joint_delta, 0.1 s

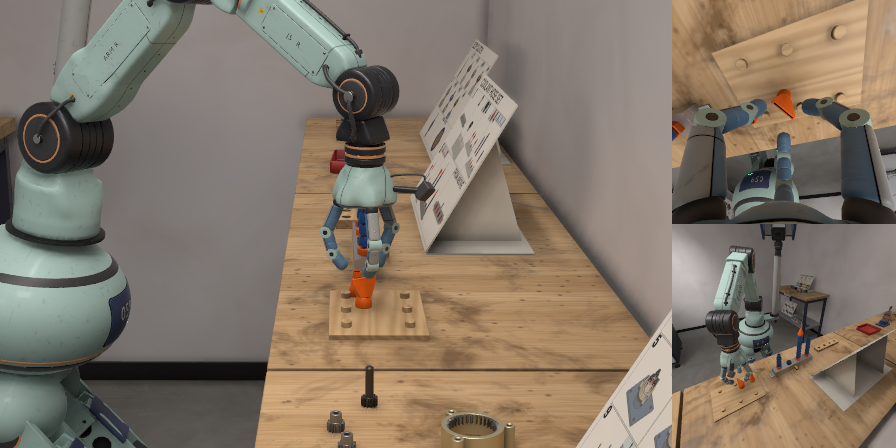R joints 30 29 87 6 56 103, 457 -270 937, -1 1 -100, -73 -68 0, 47, tips 0 -31 146, 27 16 146, -28 16 147. Torso joints 234. Base. Camera 405 -1854 1410, 1 97 -25, 100 -1 0

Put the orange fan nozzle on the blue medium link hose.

R499503502498494502501t500500500i500500500m500500500 B500500500
